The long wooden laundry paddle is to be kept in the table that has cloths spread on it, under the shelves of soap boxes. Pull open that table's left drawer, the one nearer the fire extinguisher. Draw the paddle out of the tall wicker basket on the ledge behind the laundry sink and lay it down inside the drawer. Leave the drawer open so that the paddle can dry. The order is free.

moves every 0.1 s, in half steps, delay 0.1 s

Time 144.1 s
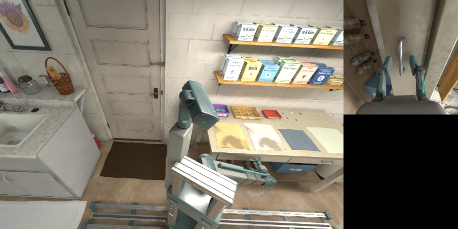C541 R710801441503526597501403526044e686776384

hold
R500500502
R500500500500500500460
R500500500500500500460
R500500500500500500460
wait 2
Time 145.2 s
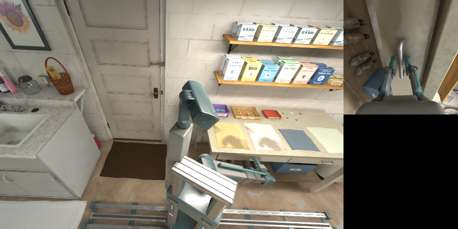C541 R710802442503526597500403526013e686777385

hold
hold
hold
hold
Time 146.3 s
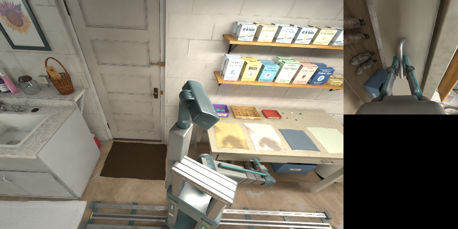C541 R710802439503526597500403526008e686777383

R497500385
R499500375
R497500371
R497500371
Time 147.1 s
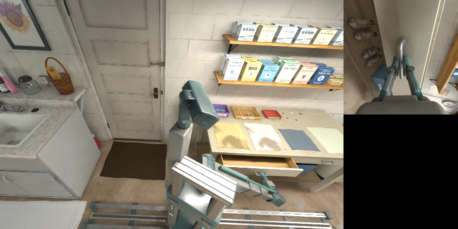C541 R709802403502526597500403526008e685777352

R499500371
R499500371
R500500381
R500500395
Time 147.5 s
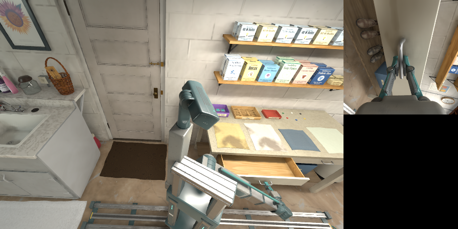C541 R708802383502526597500403526008e685777335

R500500417
R501500438
R501500458
hold
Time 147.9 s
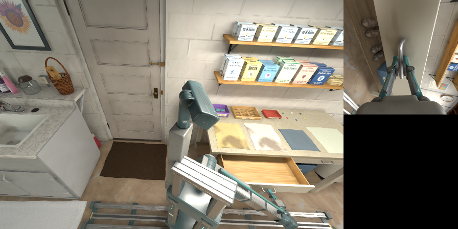C541 R708802369502526597500403526008e686777323

hold
hold
hold
R500500500500500500500
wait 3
R500500498500500500515
hold
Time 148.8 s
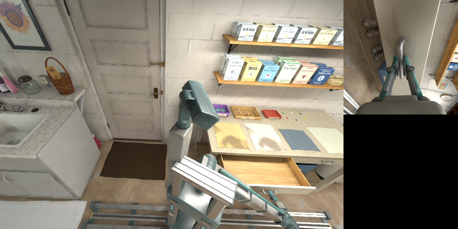C541 R708802367502526597500403526008e686777321

hold
hold
hold
hold
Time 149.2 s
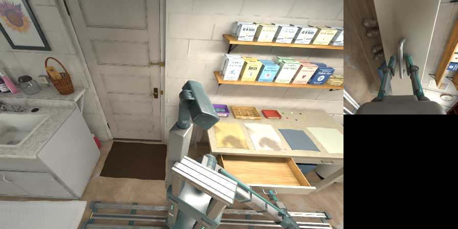C541 R708802366502526597500403526024e686777321

R500498496500500500520
R500496482
R502486466498502498500
R501472454497504494500
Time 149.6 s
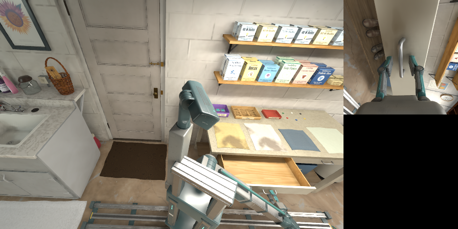C541 R708801365502526597500403526044e686777320

R502452452493506489506
R500430462490508481500
R501410476485512472507
R503396494482514464500
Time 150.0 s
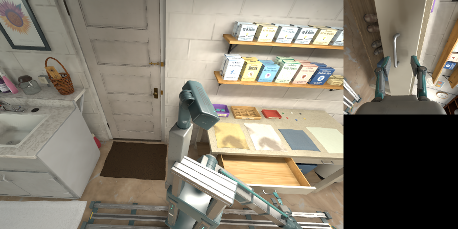C541 R708793358508529595494405530051e684770314

R507390511480516461505
R515394526482516462500
R529404544484516466500
R545416564486514468500
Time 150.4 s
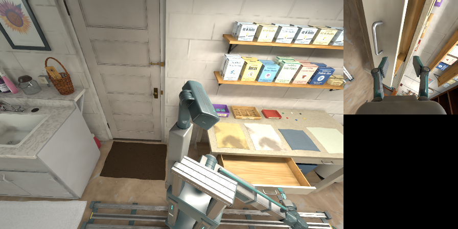C541 R710775359523537590477412542060e676751318

R559428581487512472505
R567436595487512474500
R570440603489512477500
R570440611489512477500
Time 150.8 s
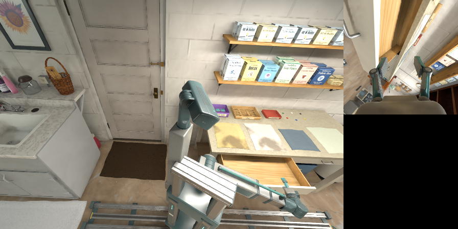C541 R721762375537540584466421552065e677736335

R565438614489510477505
R559436616489510475500
R551436617489510475500
R544434620489510475500
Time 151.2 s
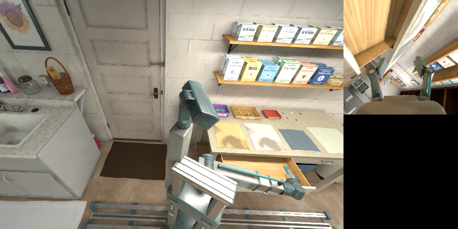C541 R730753392545540580460429558070e680729349

R538432621489510475504
R532430623489512475500
R524428622489512475500
R516426623489512475500
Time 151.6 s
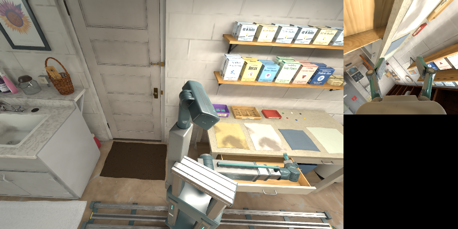C541 R737741412556538574454440565074e680721368

R508422620489510475506
R498422619487510472500
R490418618487512472500
R482418617487512472500
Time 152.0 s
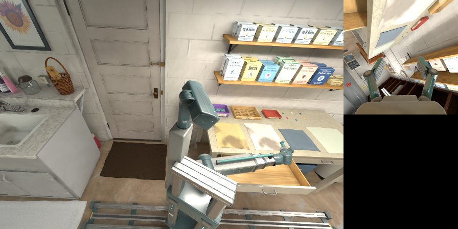C541 R738728432565534567450452573080e677712388

R475416614487512472505
R465414609487510472500
R457412606487510472500
R448410601487510472500
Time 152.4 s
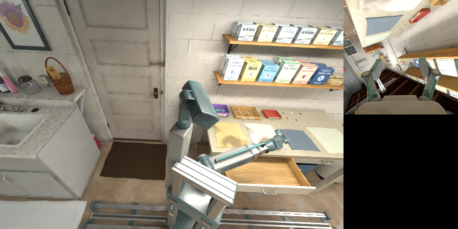C541 R734714451575529560449467579085e669703407

R442410596487512472511
R433410591487512470500
R428410584487512470500
R420410577487510470500
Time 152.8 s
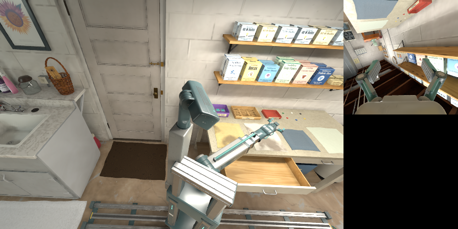C541 R724699467583521553451481585096e657695423

R419412569487510472500
R421418559489510475500
R432430548490508479500
R448450534494506485500
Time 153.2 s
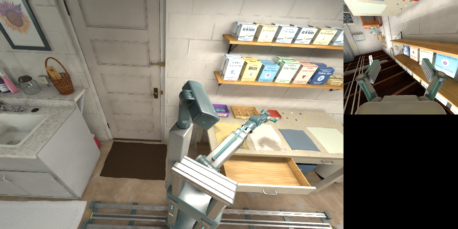C541 R710685479588511546454495589096e643687436

R465466520495504489500
R483484510
hold
hold
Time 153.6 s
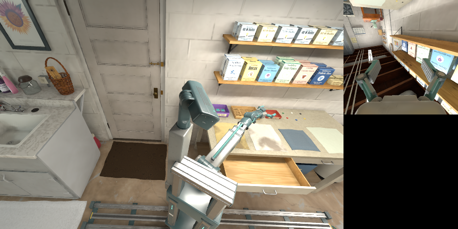C541 R704679482590507544456500590096e637684441

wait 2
B500502503
B498505508
B495508516
B493513523
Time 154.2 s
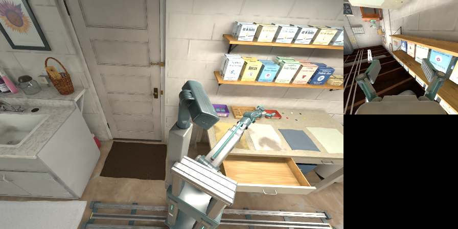C541 R703680484589507545455500589096e635684442

B491518531
B489522537
B487527544
B486532550
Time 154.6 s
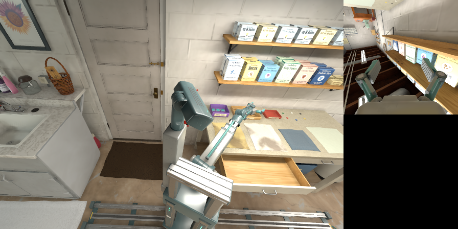C541 R680679498584507554446500584096e614684451

B486537556
B486543561
B486548566
B486553571
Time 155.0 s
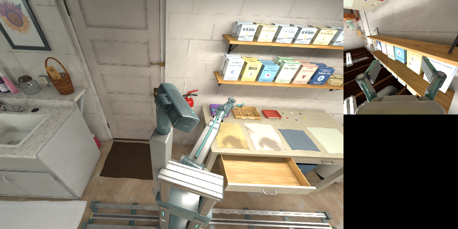C541 R638680519574507567433500574096e579684462

B488558575
B491562579
B495566581
B499569583
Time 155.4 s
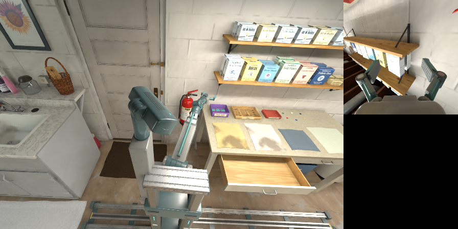C541 R584679538560507580420500560096e542684470

B502571585
B507572587
B512572587
B516571586
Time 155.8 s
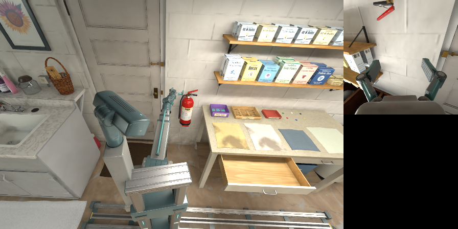C541 R509679552538507592408500538096e485684476

B521569585
B524565584
B527561582
B530556579
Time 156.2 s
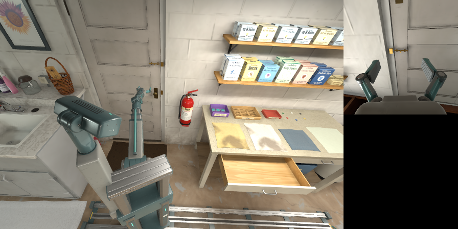C541 R430680555514507599401500514096e426684475

B531552576
B531546572
B531540568
B530535563
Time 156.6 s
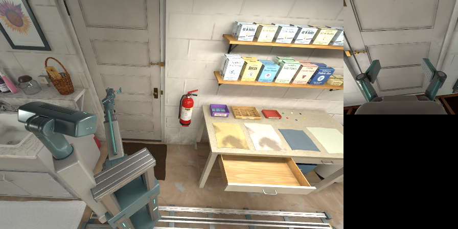C541 R362679546491507599400500491096e376684468

B528530557
B526525551
B523520545
B519517539
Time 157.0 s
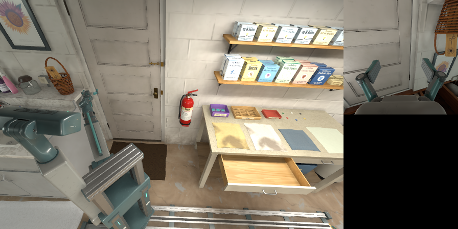C541 R314679534474507596403500474096e342684459

B516513532
B513509525
B509506518
B506504511
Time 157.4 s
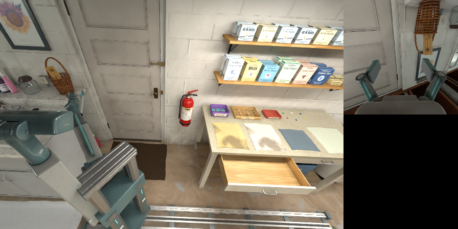C541 R289679525465507593406500465096e324684453

hold
hold
hold
hold
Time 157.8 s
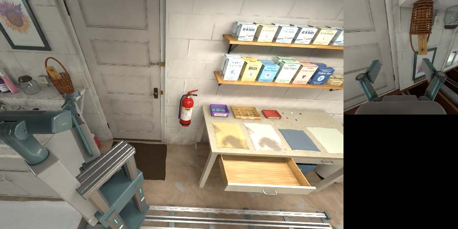C541 R284679523463507592407500463096e320684452

hold
R490500508502500500500
R477500517504500502500
R452500534508500502500
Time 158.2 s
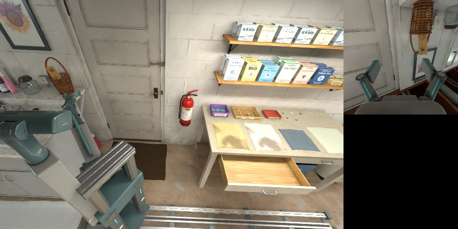C541 R284679523463507592407500463096e320684452

R432498549510500504500
R409496564514500505500
R395496575518502507500
R386498581520502507500
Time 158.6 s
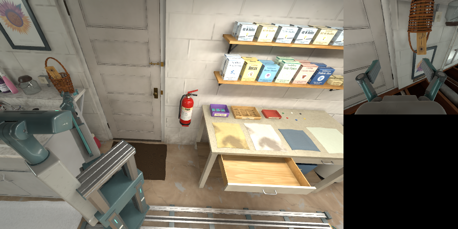C541 R275679530463501593407500463096e311686459

R382498583520500507500
R382496581520500509500
R382496583520500509500
R382496583520500509500
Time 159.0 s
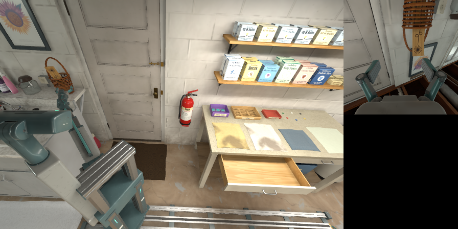C541 R255678544464489593407500464096e292690473

R380496583520500507500
R382498583518500507500
R384498581518500507500
R395498575518500507500
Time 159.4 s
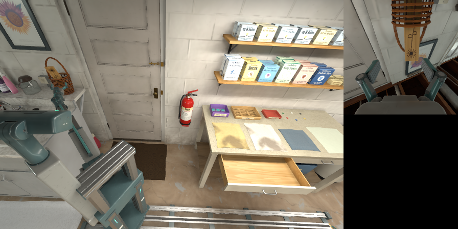C541 R235678558465478591407500464096e273695488

R405498566516500507500
R428496551512500505500
R450498534508500504500
R475498519506500502500
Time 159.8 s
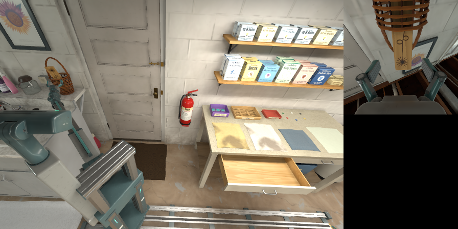C541 R219678569466468589407500464096e256699501

R490498508
hold
R500500500
hold
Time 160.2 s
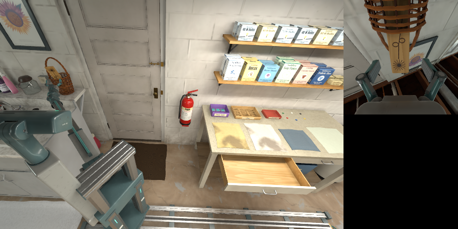C541 R216677572466466588407500464096e252700504

hold
R498496510
R495490522498498498500
R490484540498498496500
R486478551498496496500
R481476559
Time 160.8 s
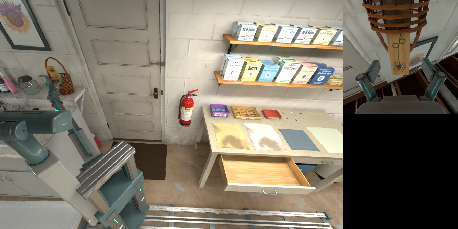C541 R215676575466466588407501464096e252698507

R479476563498498498500
R481480557
R484484545
R489488532
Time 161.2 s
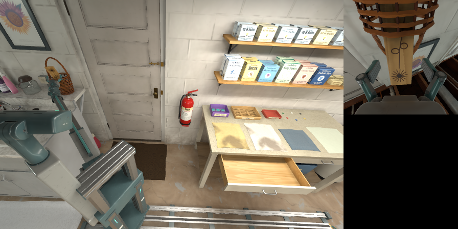C541 R212672585464468588407502462096e249694517

R491492520
R496494510
hold
R500498500500500500460
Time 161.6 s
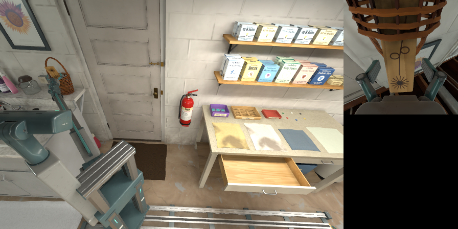C541 R210671589464468588407502462096e247692521

R500500500500500500460
R500500500500500500460
R500500500500500500460
R500500500500500500460
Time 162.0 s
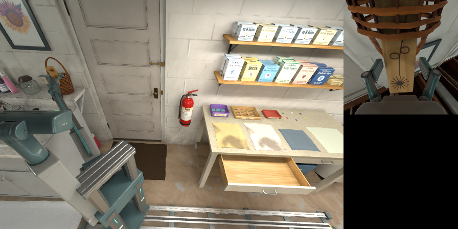C541 R210670589464468588407502462079e247692521

R500500500500500500490
R500500500500500500490
R500500500500500500490
hold
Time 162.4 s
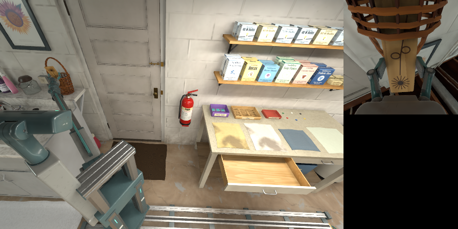C541 R210670589464468588407502463071e247692521

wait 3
R500494498
R500486496
R505468488
R507448482
R509424472
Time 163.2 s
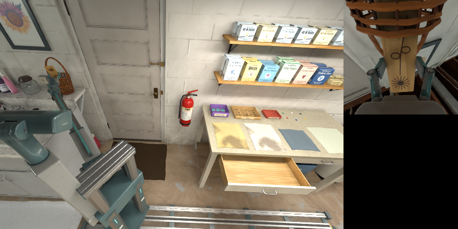C541 R210669589464468588407502462071e248690521

R512404464
R514386457
R518376453
R518372451
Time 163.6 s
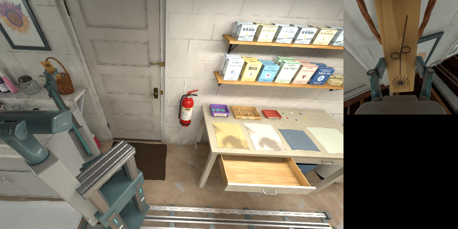C541 R212654583464468588407502462071e249678516

R518370451
R518370449
R518370449
R523378443500500500500
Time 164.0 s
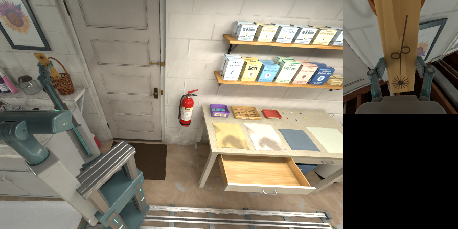C541 R215633575464468588407502462071e252659508

R525390435498500498500
R533414427492500498500
R541440428488500495500
R555474438484502495500
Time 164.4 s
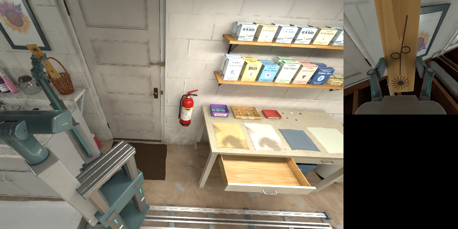C541 R219614565464470588407502462071e256641498

R566504457482502493500
R579534484478502493500
R590558508476502491500
R597572528476502491500
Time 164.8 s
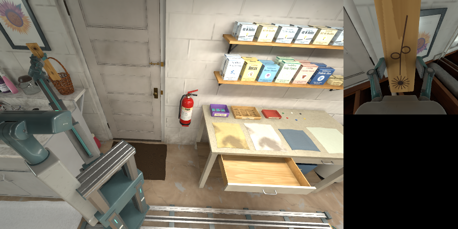C541 R229613556464481591407501463071e266635489

R602580537476502491500
R604584539476504493500
R607586535474504493500
R609586531474504491500
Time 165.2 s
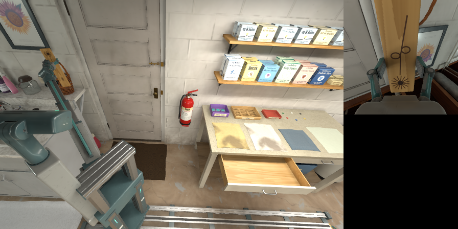C541 R246626562464496593407501464071e281639492

R609586527474502491500
R609586521474502491500
R609588515474502491500
R612586509474504491500
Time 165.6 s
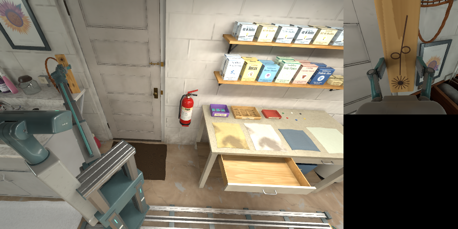C541 R266642567466514593406500466071e300646496

R614586505474504491500
R614586501474504491500
R614584495474502491500
R613584489472502491500
